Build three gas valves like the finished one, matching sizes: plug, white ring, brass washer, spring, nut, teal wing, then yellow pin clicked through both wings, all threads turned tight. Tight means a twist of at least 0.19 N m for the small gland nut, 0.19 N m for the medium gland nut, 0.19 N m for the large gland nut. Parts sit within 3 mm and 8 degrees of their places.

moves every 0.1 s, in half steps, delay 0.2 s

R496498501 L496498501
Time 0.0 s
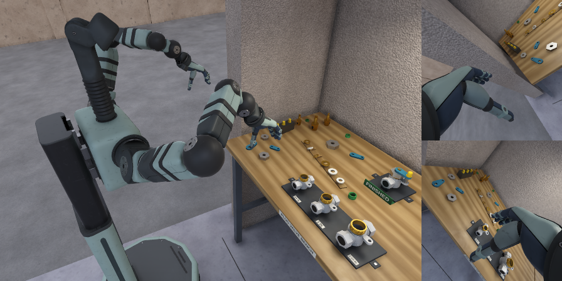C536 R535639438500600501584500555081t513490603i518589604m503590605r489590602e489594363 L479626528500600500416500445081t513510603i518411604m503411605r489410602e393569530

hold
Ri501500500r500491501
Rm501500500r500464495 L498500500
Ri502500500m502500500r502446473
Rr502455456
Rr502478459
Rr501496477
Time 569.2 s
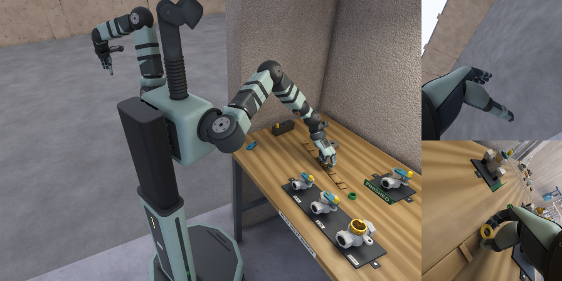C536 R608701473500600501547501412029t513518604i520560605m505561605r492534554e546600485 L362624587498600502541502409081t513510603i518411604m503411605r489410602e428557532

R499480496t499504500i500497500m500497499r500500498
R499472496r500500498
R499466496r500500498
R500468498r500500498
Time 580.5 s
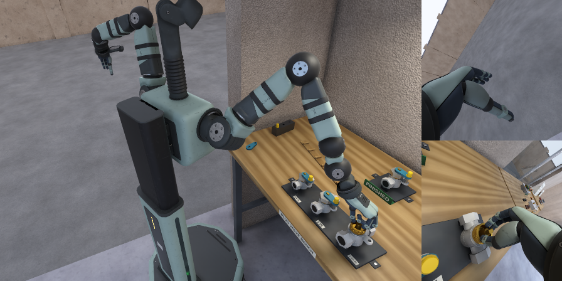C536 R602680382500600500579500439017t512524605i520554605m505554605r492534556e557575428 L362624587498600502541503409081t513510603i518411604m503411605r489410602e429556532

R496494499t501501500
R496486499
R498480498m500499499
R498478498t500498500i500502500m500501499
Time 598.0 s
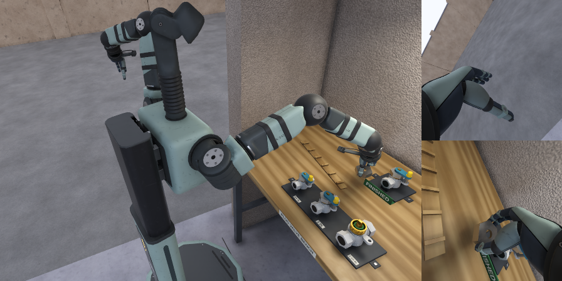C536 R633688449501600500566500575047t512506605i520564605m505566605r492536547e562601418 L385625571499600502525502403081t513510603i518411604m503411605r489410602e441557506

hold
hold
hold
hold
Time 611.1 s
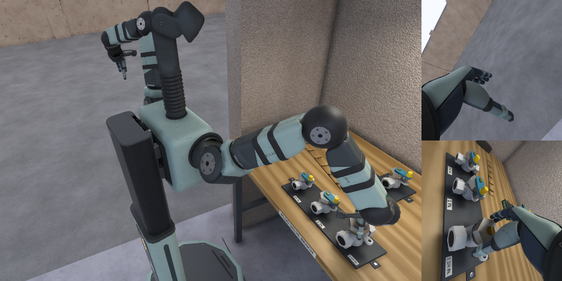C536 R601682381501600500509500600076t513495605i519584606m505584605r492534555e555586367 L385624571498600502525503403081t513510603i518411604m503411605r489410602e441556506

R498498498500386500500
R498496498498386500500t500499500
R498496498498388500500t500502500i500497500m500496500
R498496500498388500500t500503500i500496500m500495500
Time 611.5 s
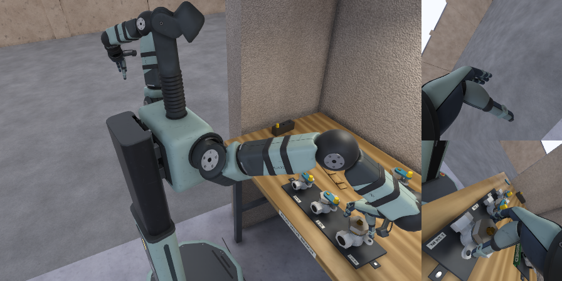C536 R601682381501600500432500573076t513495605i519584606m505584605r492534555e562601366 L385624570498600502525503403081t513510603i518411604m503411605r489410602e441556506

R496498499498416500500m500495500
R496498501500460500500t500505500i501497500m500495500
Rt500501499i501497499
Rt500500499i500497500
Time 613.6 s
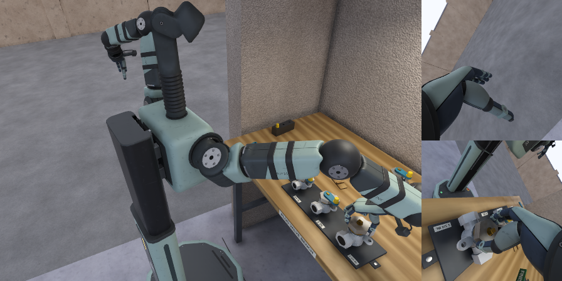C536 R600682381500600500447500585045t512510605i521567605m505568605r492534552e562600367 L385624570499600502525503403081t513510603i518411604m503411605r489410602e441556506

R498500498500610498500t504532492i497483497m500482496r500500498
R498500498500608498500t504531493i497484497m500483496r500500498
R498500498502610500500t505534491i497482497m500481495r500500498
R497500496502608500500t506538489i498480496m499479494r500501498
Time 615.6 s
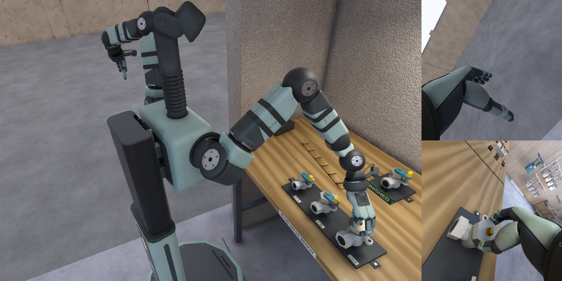C536 R601683381501600501490501400045t513508605i521566605m506566605r492536547e555583412 L385624571498600502525503403081t513510603i518411604m503411605r489410602e441556505

R494492501502614502500
R494494501502612500500
R494494503502612500500
R496494503504610501500
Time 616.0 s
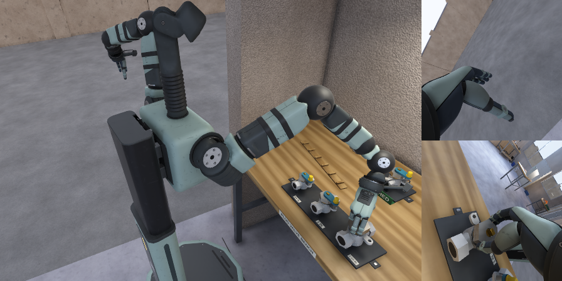C536 R601683380501600499415501447045t510508604i520565606m506567606r492536547e564594403 L386624571498600502525503403081t513510603i518411604m503411605r489410602e441556505

R497494505504612501500t507541487m499480493
R497494505504610499500
R497494505504590499500
R498494502504548501500
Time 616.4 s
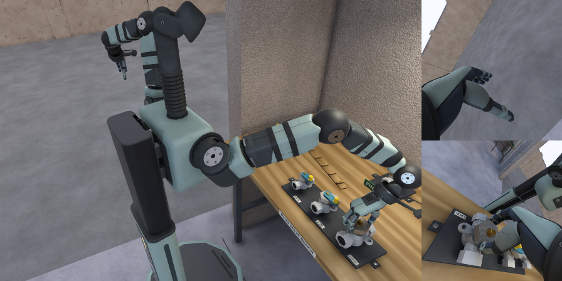C536 R600683380501600499403501524045t510509604i520565606m505567606r492536547e567602386 L385624570498600502525503403081t513510603i518411604m503411605r489410602e441556506

Rt504524496i499489498m500488497
R499494504502502500500t501502500i500499500m500499500
Rt500499500i500501500m500501500
hold
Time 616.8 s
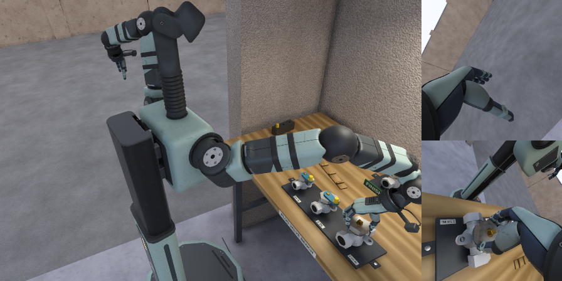C536 R600683380500600500410500544047t511508604i520566606m505568606r492536547e567604380 L385624571498600502525503403081t513510603i518411604m503411605r489410602e441556506

Rt500500499
Ri500501500m500501500
Rt500497500i500504500m500504500
Rt501494500i500508499m500508499r500499504
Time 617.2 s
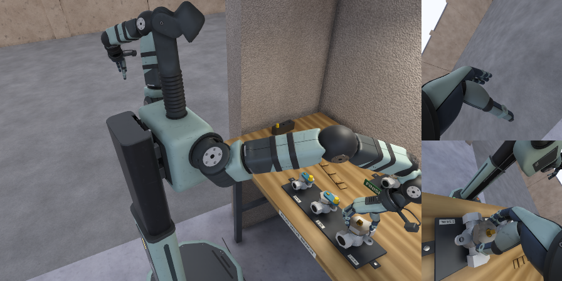C536 R600682381500600500410500544051t511506604i520568606m505570606r492536547e567604380 L385624570499600502525503403081t513510603i518411604m503411605r489410602e441556506

Rt502493500i499510499m500510499
Rt502494500i500510499m500510499r500499504
Rt501494500i500510500m500510500r500499504
Ri500506500m500506500r500499504
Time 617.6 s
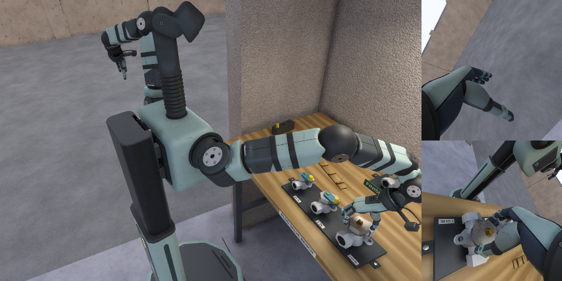C536 R600682381500600500410500544065t512500604i520577605m505578605r492535550e567604380 L385624571498600502525503403081t513510603i518411604m503411605r489410602e441556506

Ri500502500m500502500
Rm500499500r500500502
R498498498500480498500
R500498498500436498500m500499500
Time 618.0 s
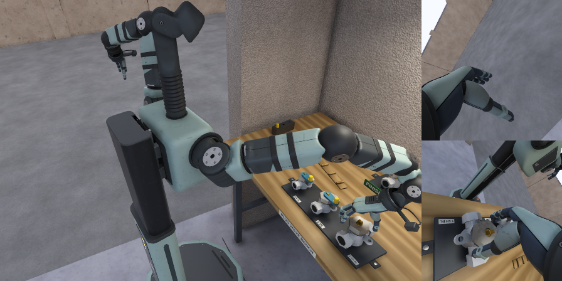C536 R600682381500600500410500544077t512495604i520583605m505585605r492534555e567604380 L385624571498600502525503403081t513510603i518411604m503411605r489410602e441556506

R498496500498400498500
R498496502498388500500
R498496500498386500500
R497496496500388498500
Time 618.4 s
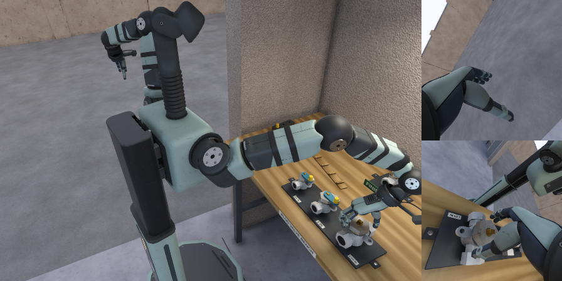C536 R601682381500600500400500494076t512495604i520583605m505584605r492534555e567599396 L385624570498600502525503403081t513510603i518411604m503411605r489410602e441556506

R497496494500388498500
R497498494498388500500
R498498498498386500500e453448548
R500498498498388500500
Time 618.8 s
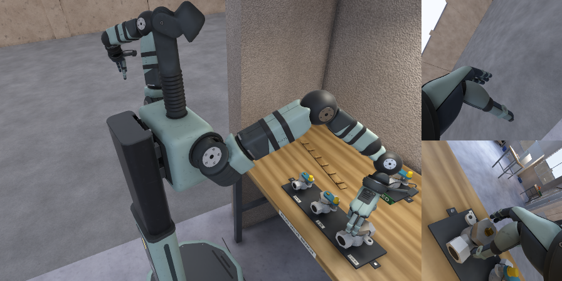C536 R600682381500600501438501422076t512495604i520583605m505584605r492534555e559588408 L385624571499600502525503403081t513510603i518411604m503411605r489410602e441556506

R500498498500386498500
R500500498500388498500
R499500496500386500500
R499502496498386500500
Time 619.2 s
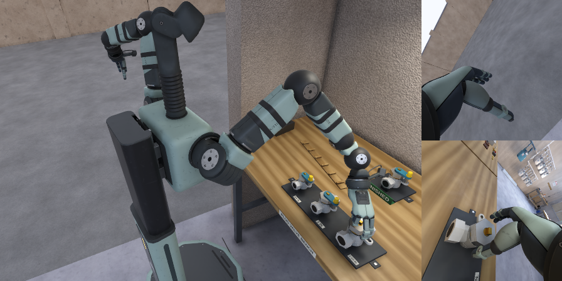C536 R600682381500600501516500401076t512495604i520583605m505584605r492534555e550578413 L385624571499600502525502403081t513510603i518411604m503411605r489410602e441556506

R500502498500390500500
R500502498500398500500e495480442
R500502498500404500500e501490441
R500502500500406500500
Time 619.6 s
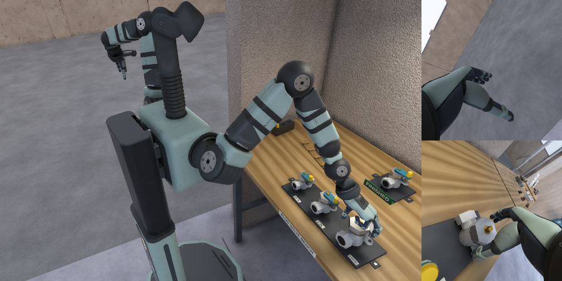C536 R600682381500600501583501444076t512495604i520583605m505584605r492534555e547572403 L385624571499600502525502403081t513510603i518411604m503411605r489410602e441556506

R500502500500406500500
R500502500500402500500
R500502500500394500500
R500500502502386500500
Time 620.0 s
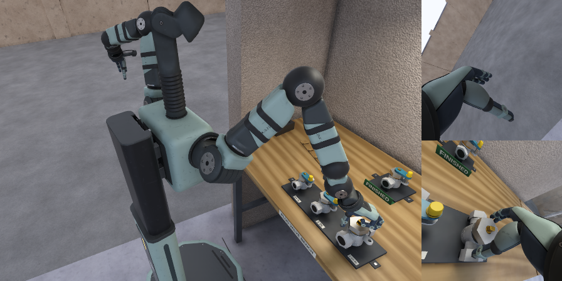C536 R600682381500600500598500518076t512495604i520583605m505584605r492534555e547572383 L385624571499600502525502403081t513510603i518411604m503411605r489410602e441556506

R500498502502384500500
R498498500500384498500
R498500500500384498500
R498498500500386500500
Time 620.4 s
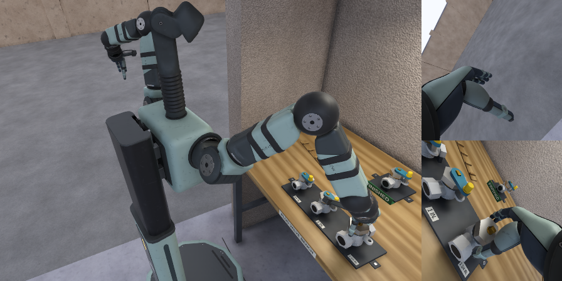C536 R601682381500600500561500579076t512495604i520583605m505584605r492534555e551581369 L385624570499600502525503403081t513510603i518411604m503411605r489410602e441556506

R498498500500388500500
R498498498500388500500
R498498498500388500500
R498498498498412500500
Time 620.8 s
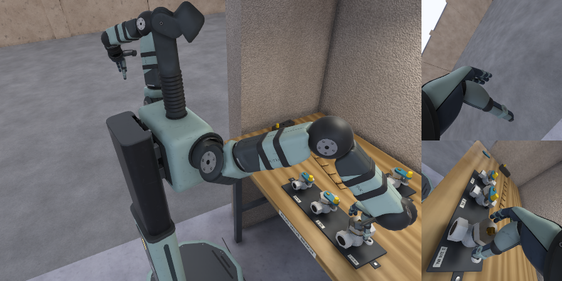C536 R601682381501600501472500596076t512495604i520583605m505584605r492534555e559594366 L385624570499600502525503403081t513510603i518411604m503411605r489410602e441556506

R498498498498456500500
hold
hold
hold
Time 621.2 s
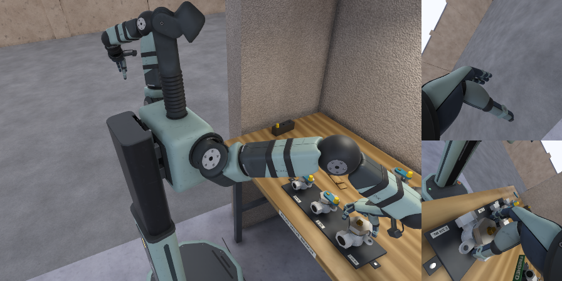C536 R601682381501600500436500577076t512495604i520583605m505584605r492534555e563602367 L385624571498600502525503403081t513510603i518411604m503411605r489410602e441556506

hold
R498498502500454500500t500504500i500497500m500498500
R498498500500414500500t500507500i500493500m500495500
R500498500500434500500t500507500m500495500
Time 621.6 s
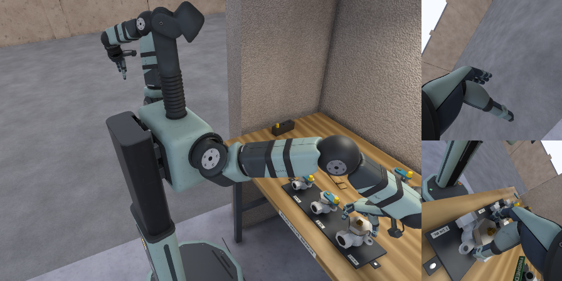C536 R600682381501600500427500569075t512495604i520583605m505583605r492534555e564603367 L385624570499600502525503403081t513510603i518411604m503411605r489410602e441556506

R498498500500476500500m500495500
R496498499500496500500t500505500i500497500m500498500
Rt500501500i500499500m500497500
hold
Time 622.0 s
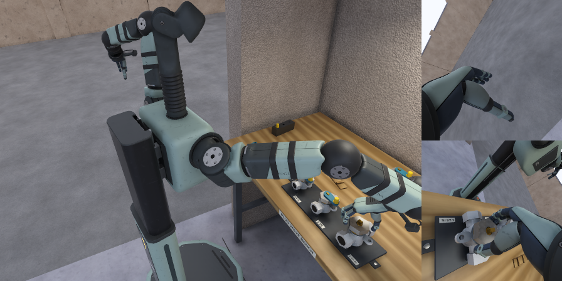C536 R601682381500600501410500544063t512502604i520576605m505578605r492534555e566607369 L385624571498600502525503403081t513510603i518411604m503411605r489410602e441556506

R498498500500498500500t500503500i500497500
R498500500500490500500t500507500i500493500m500496500
R498500500500482500500m500495500
R498500500500486498500t500506500i500494500m500495500
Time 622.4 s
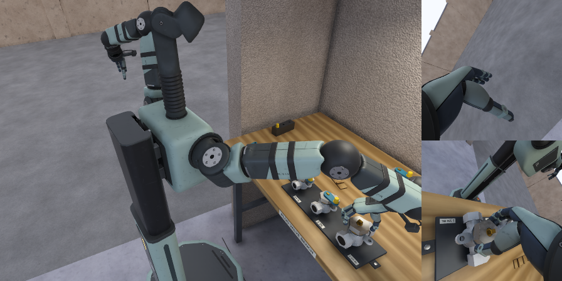C536 R600682381500600501409500541056t512506604i520573605m505575605r492534555e566607370 L385624571498600502525503403081t513510603i518411604m503411605r489410602e441556506

Rt500500501i500499500m500495500
R496498501500498500500m500495500
Rm500495500
Rt500511499i499496500m500497499
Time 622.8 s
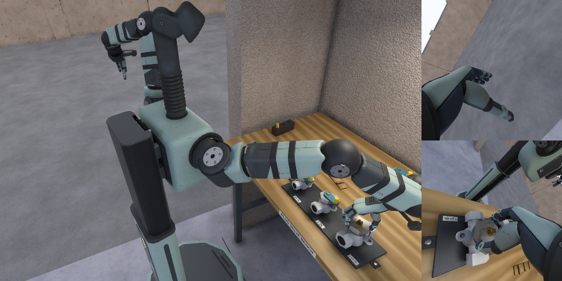C536 R600682381501600500407501536050t513507605i520570605m505570605r492534555e566607371 L385624571498600502525503403081t513510603i518411604m503411605r489410602e441556506

R498498500500508500500t501529495i499487499m500490498r500500498
R498500500500546500500t503543486i498479496m500482494
R496500501500586500500t504545484i498478496m500479494r500500497
R496498501500606500500t504545483i498476495m499477493
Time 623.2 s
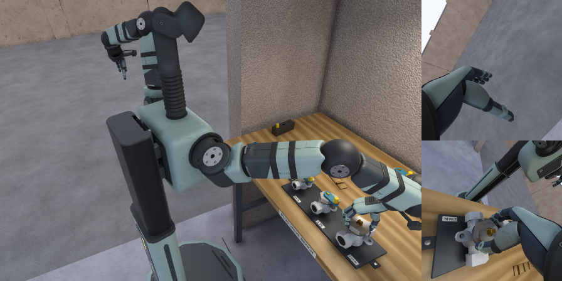C536 R601682381500600500409500541046t513509605i520568605m505569605r492534554e565607369 L385624571498600502525503403081t513510603i518411604m503411605r489410602e441556506

R496500501500608500500r500500498
R498500500500610500500r500500498
R498500500500610500500t506544482r500500498e464430504
R498500500502610498500
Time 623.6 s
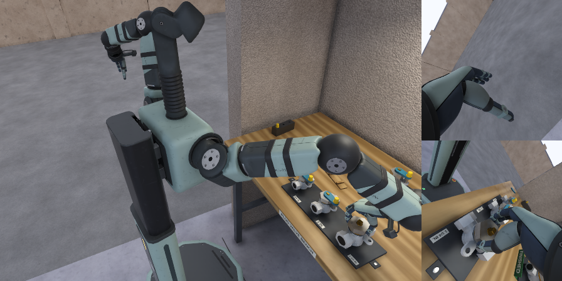C536 R600682381500600500462500592045t511511605i521567605m505569605r492534552e560595367 L385624570499600502525503403081t513510603i518411604m503411605r489410602e441556506

R498500500502610498500r500500498
R498500498500610500500
R498500498500608500500
R497500496500610500500t507543483i497475494r500501498
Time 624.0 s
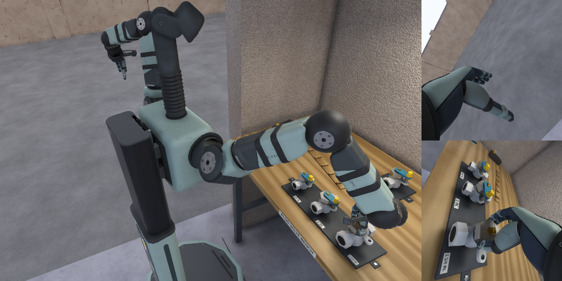C536 R600682381500600500550500586045t512511604i521568605m505569605r492534549e552581370 L385624571498600502525503403081t513510603i518411604m503411605r489410602e441556506

R497500496500608500500
R497498494498606500500
R497498494498602500500e493476594
R495498495500598500500r499501499e493488596
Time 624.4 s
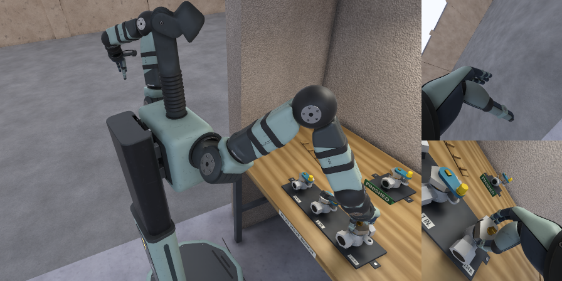C536 R601682381500600501597500525045t515512604i521569605m505569605r492535547e548573382 L385624571498600502525503403081t513510603i518411604m503411605r489410602e441556506

R495496495500594498500e496496588
R497494494500594500500
R497494494500602500500
R497492494498606498500t499544483
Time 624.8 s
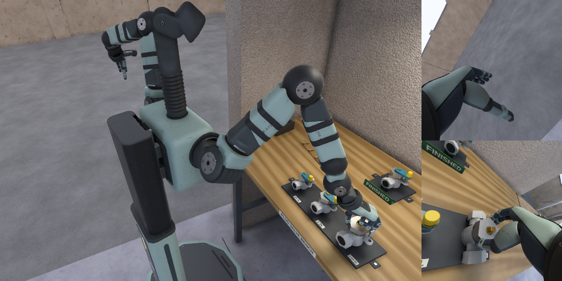C536 R601683381500600501590501456045t518511604i521568605m505568605r491536546e547572401 L385624571498600502525503403081t513510603i518411604m503411605r489410602e441556506

R497492494498610498500
R497492494500610500500
R497492494500612500500
R495492495500614500500
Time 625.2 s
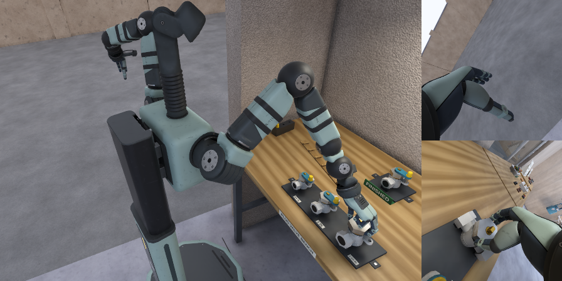C536 R601683381500600501534501406045t517510605i521567606m505567605r491536546e550578414 L385624571498600502525502403081t513510603i518411604m503411605r489410602e441556505

R495492495500614500500t499546482i497477494m500480493
R493492497500612502500
R494492499500612502500
R492492499502612502500
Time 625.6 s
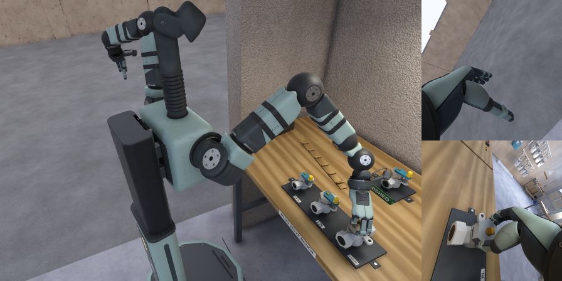C536 R601683381501600500464501407045t514509605i520566605m505567605r491536546e558587410 L385624571498600502525502403081t513510603i518411604m503411605r489410602e441556505

R492492501502612500500
R492492503502612502500
R492494503504612501500t507546482
R495494505504610501500
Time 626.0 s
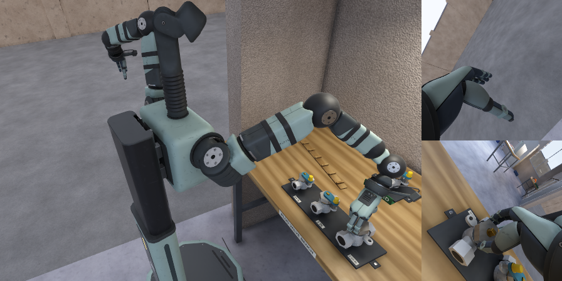C536 R601683380501600499407501462045t509509604i520566605m505567605r491536546e566597398 L386624570498600502525503403081t513510603i518411604m503411605r489410602e441556505

R495494505504610501500
R495494507504596501500t511546483m499478493
R497492507504554499500t514545483
Rt518545483i496480495
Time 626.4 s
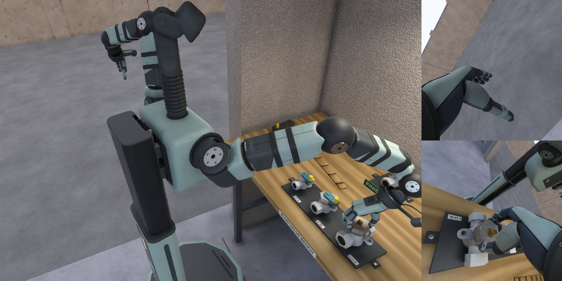C536 R600683380500600499408501540044t504510604i521565605m506569605r491536546e567603378 L385624570498600502525503403081t513510603i518411604m503411605r489410602e441556506

R500492510t522545483m497476492
Rt523545482
R500492510504504499500t524546482
hold
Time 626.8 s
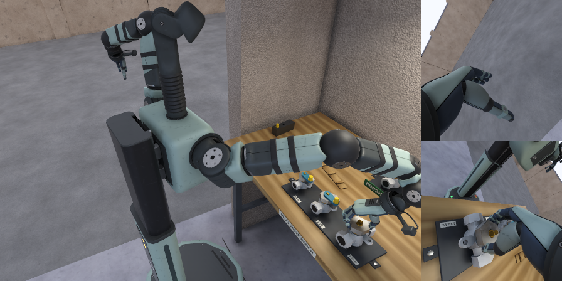C536 R600683379500600499414500552043t500511603i522564605m507569605r491536546e567604376 L385624570498600502525503403081t513510603i518411604m503411605r489410602e441556506

Rt525546481
hold
Rt517530493i497487497m498485496
Rt502506500i499498500m500497500
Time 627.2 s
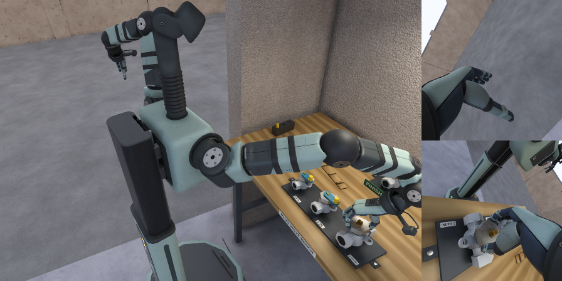C536 R600683379499600499414500551043t502511603i522564605m507569605r491536546e567604377 L385624570498600502525503403081t513510603i518411604m503411605r489410602e441556506

Rt499500500i500501500m500501500
Rt499500500
Ri499501500m499501500
Rt500501500i499501500m500501500
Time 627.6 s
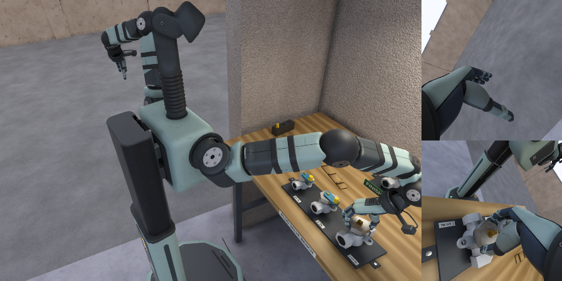C536 R600682380500600499415500552049t502507603i523566605m508571606r491536546e567604377 L385624570499600502525503403081t513510603i518411604m503411605r489410602e441556506

Rt500499499i499504500m500503500
Rt505496500i499507500m499507499r500499504
Rt509493500i498511500m498510499r501498505
Rt509493501i499511500m498511499r501498506
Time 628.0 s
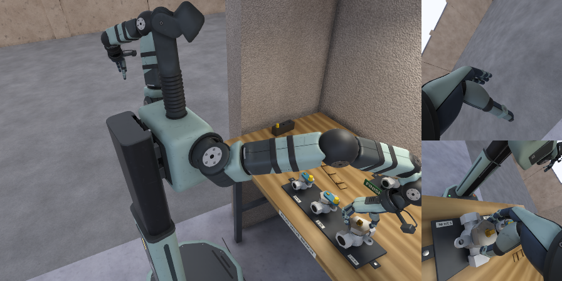C536 R600682381500600500415500553056t504505603i521571605m507576605r491535548e567604376 L385624571498600502525503403081t513510603i518411604m503411605r489410602e441556506

Rt506494501i499509500m499509500r500499505
Rt503497501r500500504
Ri499501500m500501500
Ri500498500m500498500
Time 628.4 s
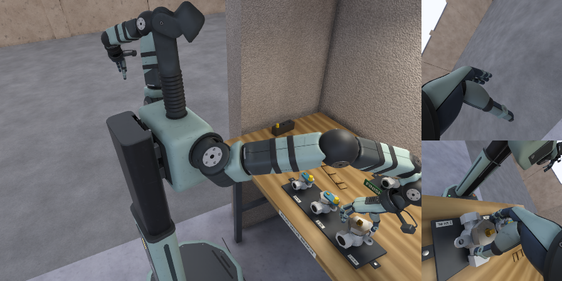C536 R600682381500600501415500553074t511498604i520582605m506586605r491534554e567604376 L385624571498600502525503403081t513510603i518411604m503411605r489410602e441556506

R498486498i500498500r500500501
R498452498t501500500m500497500
R493428507500490498500m500497500
R484428527500466498500m500497500
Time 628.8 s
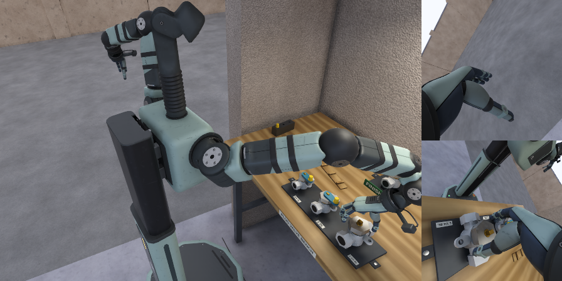C536 R600676381500600501415500552071t512498604i520580605m505583605r492534555e566601377 L385624570498600502525503403081t513510603i518411604m503411605r489410602e441556506

R474446543500446500500t500503500i500498500
R472468551498436500500t500507500i500494500m500495500
R472484551498432498500t500510500i500491500m500492500
R472492551500432500500t500511500i500489500m500490500
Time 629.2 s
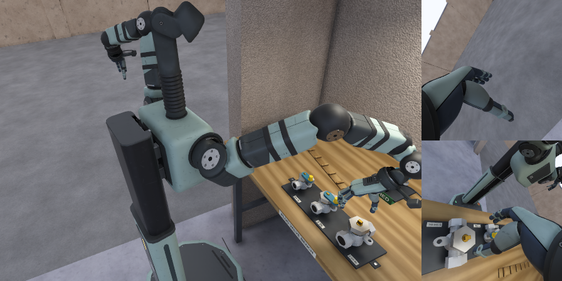C536 R596666390501600500401501515063t513502604i520576605m505579605r492534556e562590390 L385624571498600502525503403081t513510603i518411604m503411605r489410602e441556506

R469494549500432500500t500511500i500489500m500489500
R469498549500432500500t500504500i500496500m500489500
R472500551500432500500t500504500i500496500m500495500
R474500551500432500500t500500499m500499500
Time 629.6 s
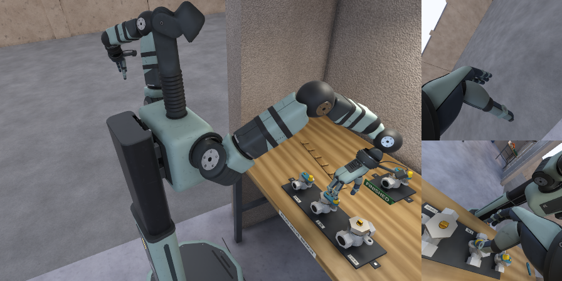C536 R590666401500600500406500465041t513512605i520566606m505566605r492534556e556582404 L385624571498600502525503403081t513510603i518411604m503411605r489410602e441556506

R473502549500432498500t501514498i499491499m500495499r500500499
R472504551500432498500t500501500i500499500m500498500r500499500
R471504549500432500500t500504500i500498500m500497500r500499500
R471504549500432500500t499496501i500503500m500501500r500500501
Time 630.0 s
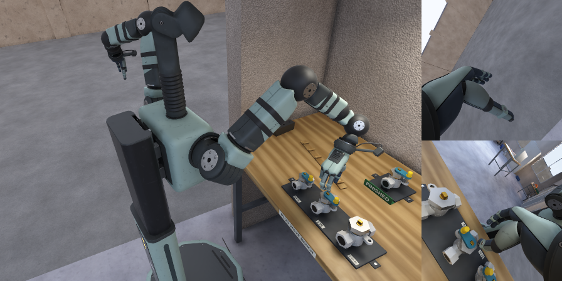C536 R585667411501600500431501428030t513519604i520560605m505563605r492534555e548577415 L385624571498600502525502403081t513510603i518411604m503411605r489410602e441556506

R474504551500432500500
R474506551498432498500
R473506549498432498500e444486543
R473506549500432500500t500499500e441486538
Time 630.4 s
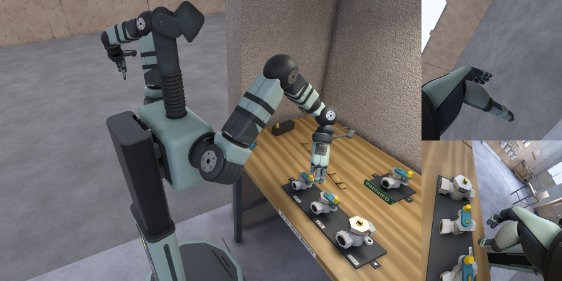C536 R579668422501600500474500403035t512516604i520563605m505564605r492534556e538573424 L385624571499600502525502403081t513510603i518411604m503411605r489410602e441556506

R473508549500432500500
R474508551500432500500e455490521
R473510549500432500500e477490506
R473510549500432500500e489492498
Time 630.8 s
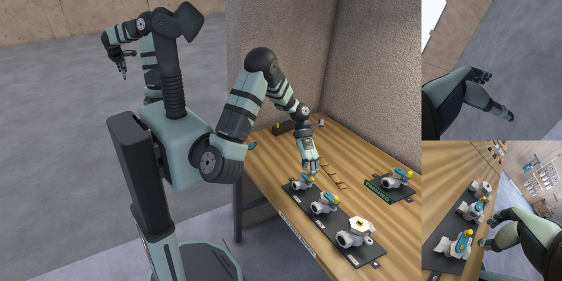C536 R573670434501600500525500403036t512515604i520563605m505564605r492534556e527570431 L385624571499600502525502403081t513510603i518411604m503411605r489410602e441556505

R475510548500432500500e497494496
R475510548500432500500e499498496
R474510551498430500500e501500496
R474510551498432500500e494500501
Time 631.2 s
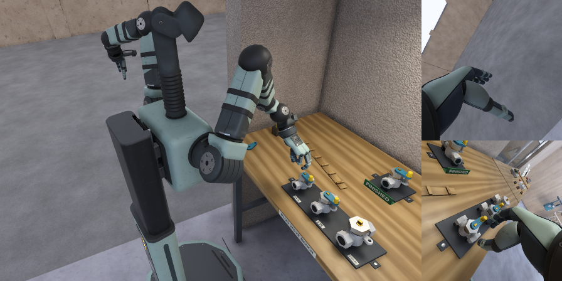C536 R567672445501600500569500427036t512515604i520563605m505564605r492534556e525569430 L385624571498600502525503403081t513510603i518411604m503411605r489410602e441556506

R474512551500432500500e504500499
R473512549500432500500e508502499
R473512549500432500500e502502502
R473512549500432500500e498500502
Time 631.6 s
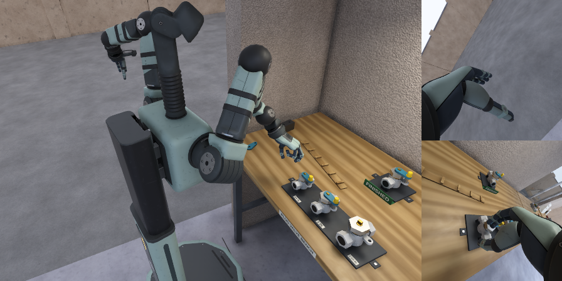C536 R561675456500600500595500470036t512515604i520563605m505564605r492534556e526569430 L385624571499600502525502403081t513510603i518411604m503411605r489410602e441556505

R472512551500432500500
R474514551498432500500
R473514549498432500500
R473514549500432500500
